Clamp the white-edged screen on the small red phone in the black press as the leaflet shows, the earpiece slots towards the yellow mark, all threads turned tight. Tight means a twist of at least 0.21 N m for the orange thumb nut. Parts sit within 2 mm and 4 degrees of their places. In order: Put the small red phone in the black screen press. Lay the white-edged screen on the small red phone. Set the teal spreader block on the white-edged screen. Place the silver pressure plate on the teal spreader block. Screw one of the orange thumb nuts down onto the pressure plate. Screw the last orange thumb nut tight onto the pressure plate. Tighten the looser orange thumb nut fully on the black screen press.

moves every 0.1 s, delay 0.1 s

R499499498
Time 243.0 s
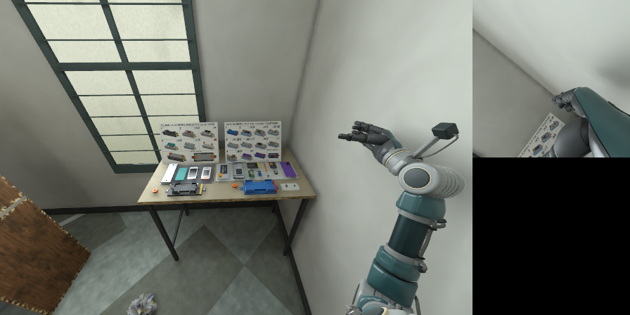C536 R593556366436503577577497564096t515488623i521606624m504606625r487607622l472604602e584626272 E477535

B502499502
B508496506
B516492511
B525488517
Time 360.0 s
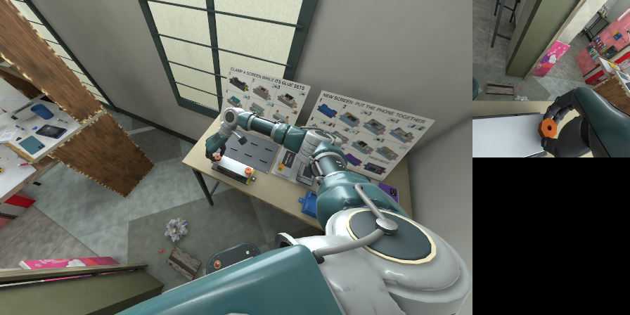C558 R478657352500600500409500460020t511528624i524564626m506563625r490542556l478542551e563595317 E482557

R500500499500529500500t513541480r500501500
R500500499500529500500
R500500498500530500500
R500500498501530500500
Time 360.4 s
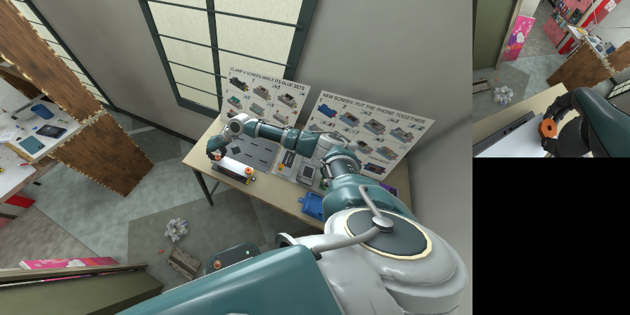C558 R479658352501600500400501500020t512528624i524564625m506562625r490543556l478542551e571595314 E482557

R500500497500529500500
R500500497500529500500
R500500497500530500500
R500500497500530500500t513541480
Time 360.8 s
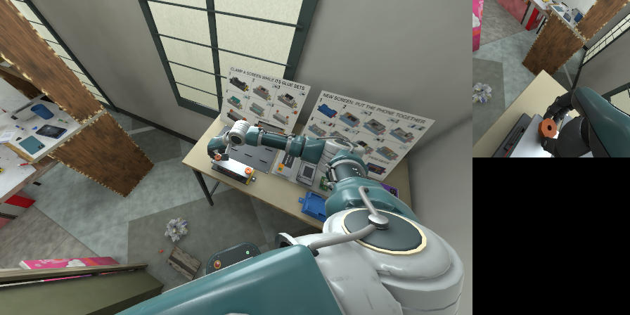C558 R479658352500600500409501540020t512528624i524564625m506563625r490543556l478542551e575597310 E482557

R499500497500530500500
R499499497500530499500
R499499497500530499500e488516492
R499499497500530499500t514541479
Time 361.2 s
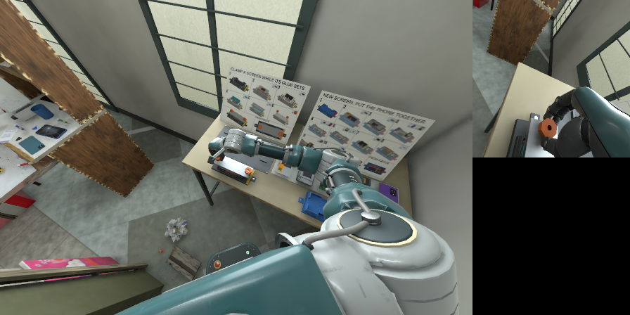C558 R479658352500600500433500574020t512528624i524564625m506563625r490543556l478542551e574604305 E482557

R499499497501530500500
R499499497500530500500
R499498497500527499500
R498498497500521499500
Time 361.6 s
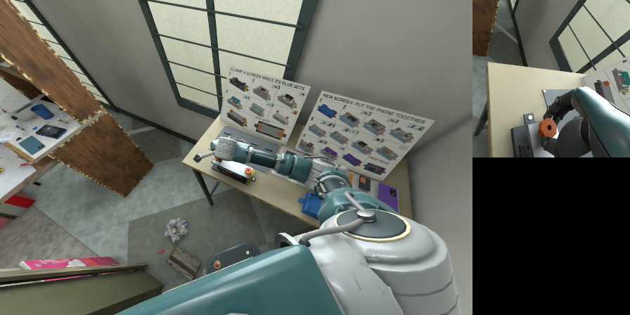C558 R480658352499600500468500595020t512529624i524565626m506563625r490543556l478542551e567611302 E482557

R498498497500514499500t515541479i496475490m499480490
R499498497500511500500
R499498497500510500500e490503502
R499499498500500500500
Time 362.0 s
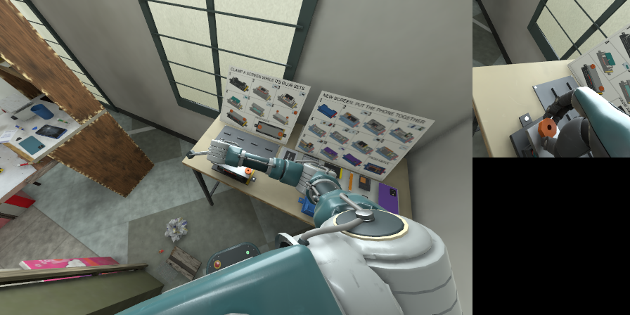C558 R480658351500600500490500600020t512529624i524565626m507564625r490543556l478542551e562615300 E482557

R499499499
Rt516541479m498479490
hold
hold
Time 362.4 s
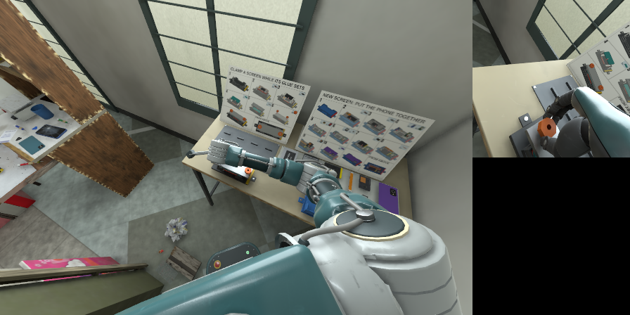C558 R480658352499600500490499599020t513529624i524565626m508563625r490543556l478542551e562614301 E482557

R498499498t513538483i496477491
R499499498t506518495i498489497m497491497
Rt499500500i499500500m499500500
Rt499499500i499501500m500501500
R497499497t500499500i499502500m501502500
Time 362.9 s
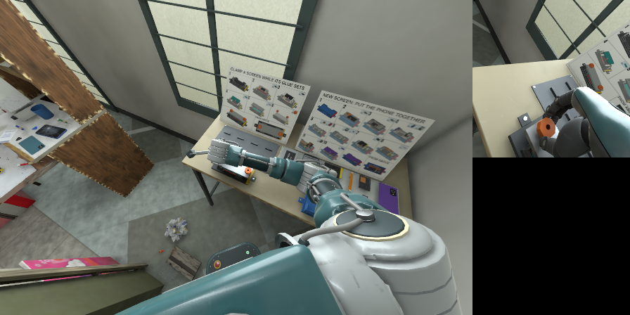C558 R480658352499600500490500599022t514527625i525565626m509564626r490543556l478542551e563614301 E482557

R496499497500497499500t501499499i500502499m501502499
R496499497500485499500t501497499i500503499m501503499
R497499498499471499500t502491499i500508499m499508499r500498503l500498504
R498499499499463500500t501491500i499509500m498510499r500497504l500499503
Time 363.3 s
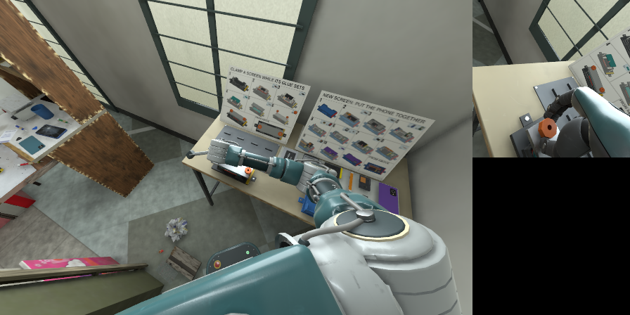C558 R480658352500600500483500598028t513525624i524568625m510568625r490543556l478542551e564613302 E482557

R500500500500464500500t501495500i499505500m496508499r500499505l501498506
R501500500500477501500m497502500r500499503l500500503
R501500500500491501500t500500501l500500503
Rt500500501m500498501r500500502l500500502
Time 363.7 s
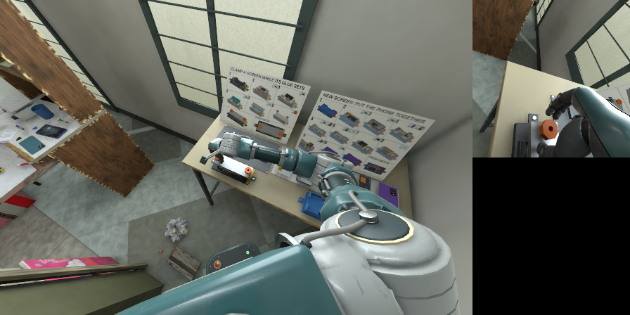C558 R479657352500600500441500581044t515518624i524576625m507578624r490541561l478540556e572606305 E482557

Rr500500502
Rr500500502
R500499499r500500502l501500501
Rr500500502
R500499498r500500502l500499501
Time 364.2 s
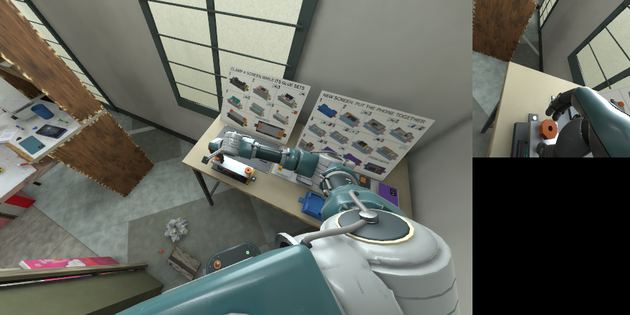C558 R479657352500600500440500580043t515518625i524576625m507576625r490540564l479540559e572606305 E482557

Rl500499501
R500500499
hold
hold
R499499498500511500500
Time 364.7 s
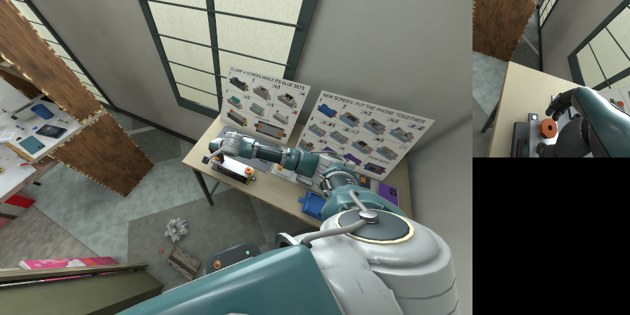C558 R479657352500600500440500580043t515518625i524576625m507576625r490540566l479539560e573606305 E482557

R500499498500520500500
R499499498500516500500
hold
hold
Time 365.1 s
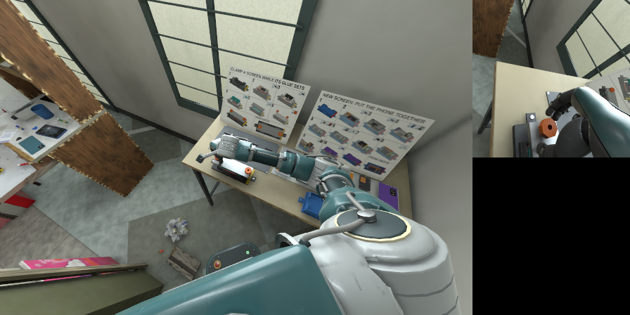C558 R480657352500600500456500590043t515518625i524576625m507576625r490540566l479539560e570609303 E482557

hold
hold
R499500498
R498500498
R498500498
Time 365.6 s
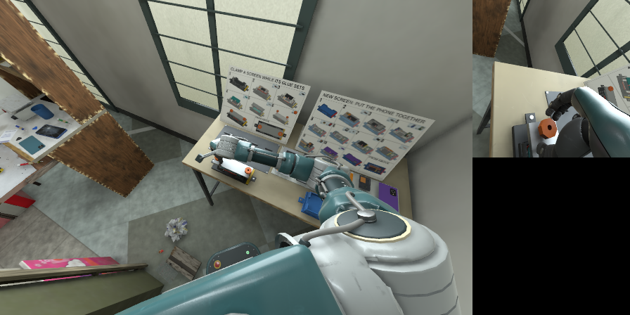C558 R480657352500600500457500590043t515518625i524576625m507576625r490540566l479539560e570609303 E482557

hold
hold
R501500499t500506500i500495500m500494500
R501500500t500512500i500489500m500489500
R501500500t500512500i500488500m500488500
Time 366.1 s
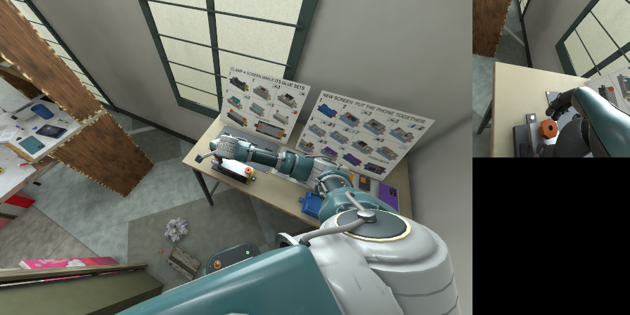C558 R479658352500600500457500590041t515519625i524575625m507575625r490540566l479539560e569609303 E482557

Rt500512500i500488500m500487500
R500499499t501507498i499497499m499497498
Rt503523492i498491497m499491495r500500498l500501498
Rt505537482i497484493m499484490r500500497l501500497
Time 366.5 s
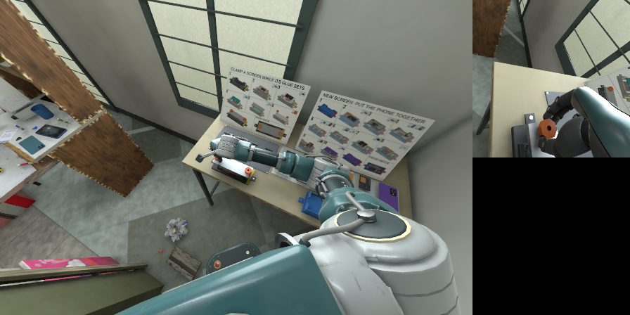C558 R480657352500600500457500590025t515526626i524566626m507566627r490540566l479539560e570609303 E482557

Rt505539481i497480493m499481491l501500497
Rt505540481i497478492m499479491r500500497l501501497
Rr500500497l501500498
Rt504539481i497478492l500500498
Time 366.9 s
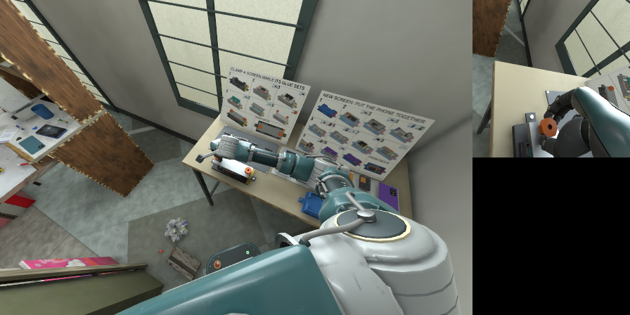C558 R480658352500600500456500590022t515529624i524567625m505565625r490540563l479539556e570609303 E482557

R500499499500503499500r500500497l500500498
R500499499500512499500
R499498499501522500500r500501497l500501498e484509497
R500498499501527500500
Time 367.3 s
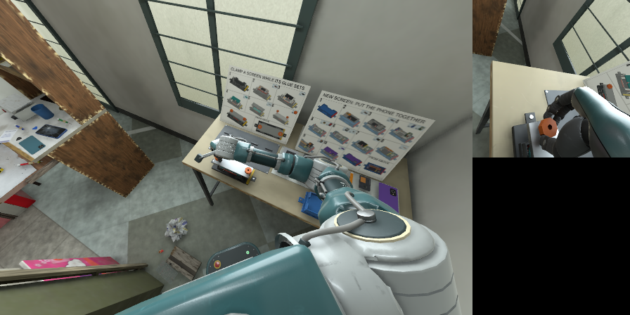C558 R480658352500600499462501593021t514529624i525566625m505565625r491540559l479540554e568610303 E482557

R500498499500529500500
R500498499500529500500t511539481r499501499l500501498
R501498499500529499500
R501498498500529499500
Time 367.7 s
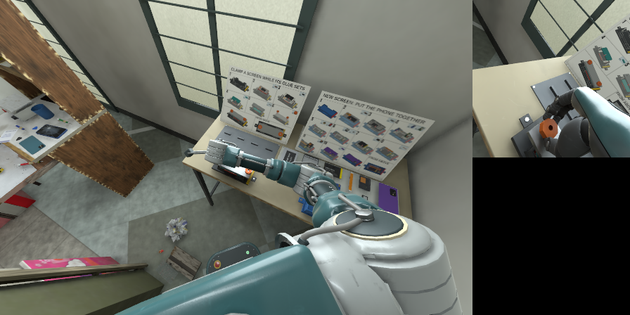C558 R480658352499600500501500600019t506530623i525564625m506565625r490541557l479541552e559616300 E482557

R501497498500528499500t518539482m499479490r500501499e471507499
R501497498500522499500
R501497497500515499500t521538482r500501499
R500499498500493500500t523538481
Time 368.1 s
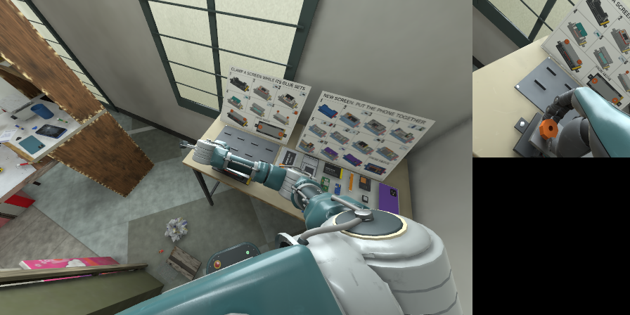C558 R480658351499600500536500593017t503531622i525562624m506565625r490542556l478541551e550619298 E482557

hold
Rt525539480m499479489
Rt523539480i495480492
hold
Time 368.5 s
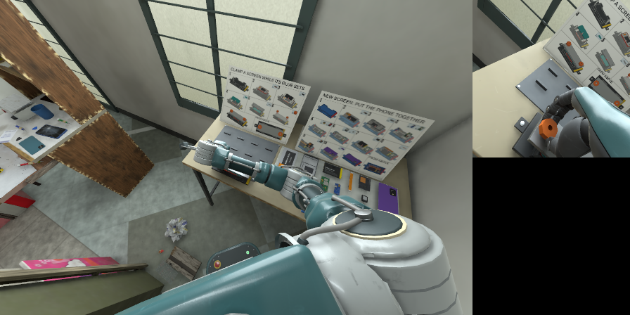C558 R480658352499600501530500595018t505531623i525563625m506565625r490543556l478541551e551619299 E482557

Rt514521494i497490497m499489496
Rt500501500i501500500m499500500
Rt500499500i501501500m500501500
Rt501499500i500502500m500501500
R500499498500501500500t501499500i499502500m500502500
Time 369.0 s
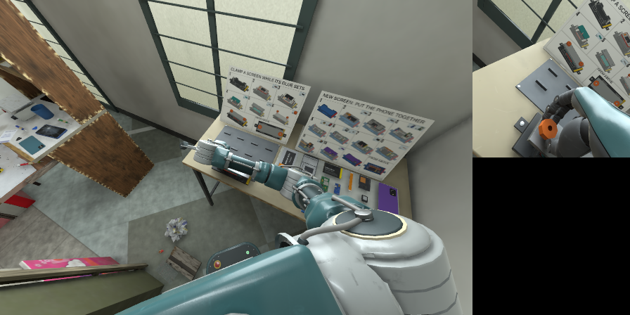C558 R480658352499600500530500595022t504529623i526565625m506567626r490543556l478541551e551619299 E482557

Rt501498500i500502500m500502500
Rt505490500i499509500m500508500r500500503l500500502
R499500499t508489501i500513500m500509500r500499504l500499503
Rt508492501i498509500m500506500r500498507l501498506
Ri499502500l500499503
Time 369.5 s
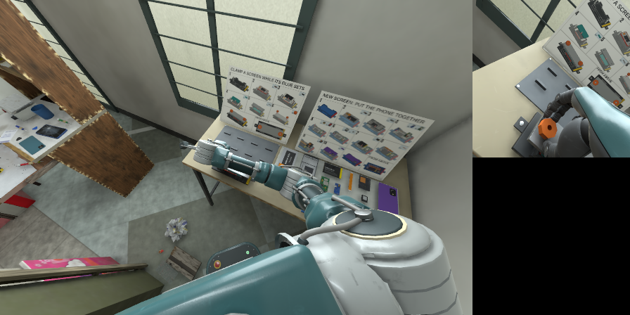C558 R480658352499600500531500595037t509521623i525573625m506574626r490542558l478541552e551619299 E482557

Rt503500500i499498500r500500504
Rt502500500r500500502l500500502
R499491498r500500502
R500475498
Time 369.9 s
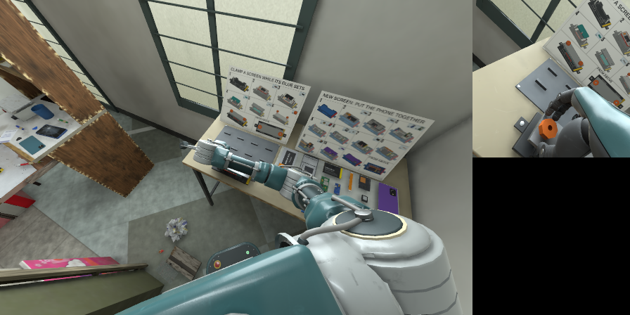C558 R480658352499600500531500595042t514518624i524576625m506576626r490541564l478540556e550619299 E482557

R501465497503500502500r500500502l500500502
R502466494508500504500
R504472491513500507500
R505477489515500509500e522500493
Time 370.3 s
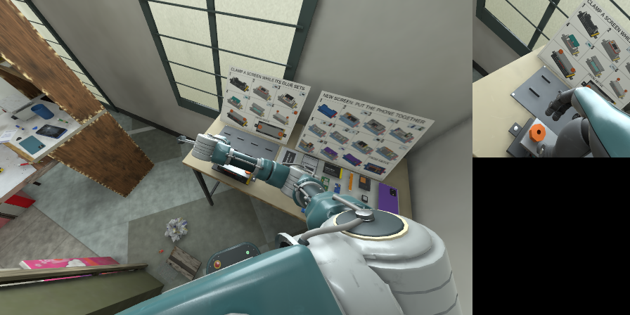C558 R480647351496600505531496595043t515518624i524575625m506576626r490541566l478540559e552618300 E482557

R505480489516500509500l501499501
R504481489517500509500
R504482488518500510500
R504482488517500510500
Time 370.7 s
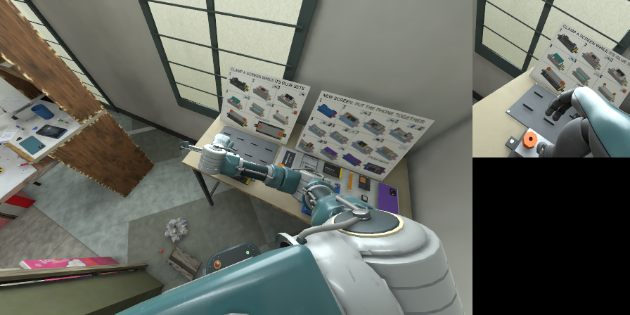C558 R482638348484595527532479592043t515518624i524575625m506576626r490541566l479539560e560619296 E482557

R505482488517500510500
R505481489517500510500e519499490
R505482490517500510500e518498491
R504483490517501509500e516499490
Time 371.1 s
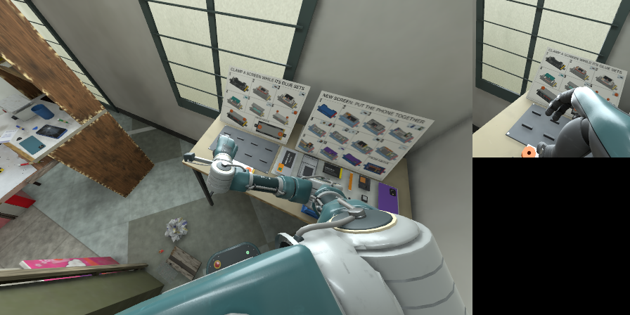C558 R484630345471582549536462585043t515518624i524575625m506576626r490541566l479539560e569619291 E482557

R503487492513500507500
R501493495507500504500
hold
hold
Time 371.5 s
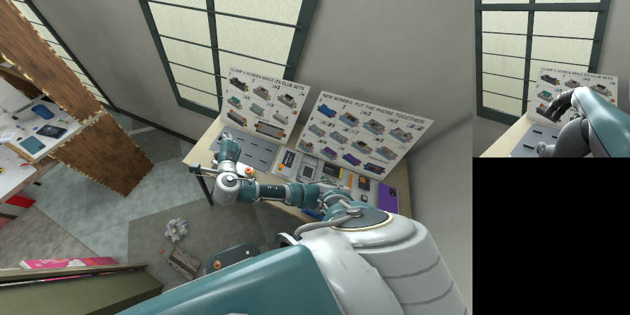C557 R485624343464569563541451577043t515518624i524575625m506576626r490541566l479539560e573619288 E482557

hold
hold
hold
hold
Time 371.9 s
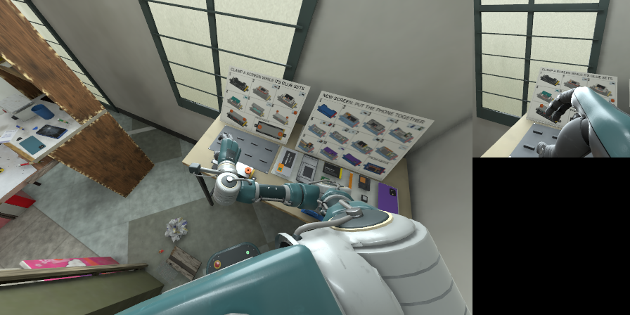C558 R485624343464569563541451577043t515518624i524575625m506576626r490541566l479539560e573619288 E482557

hold
hold
hold
hold
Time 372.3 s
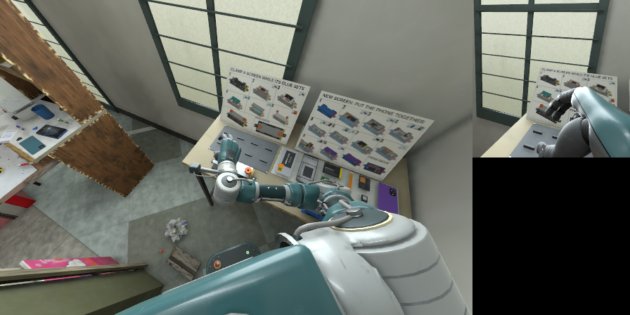C558 R485624343464569563541451577043t515518624i524575625m506576626r490541566l479539560e573619288 E482557

done
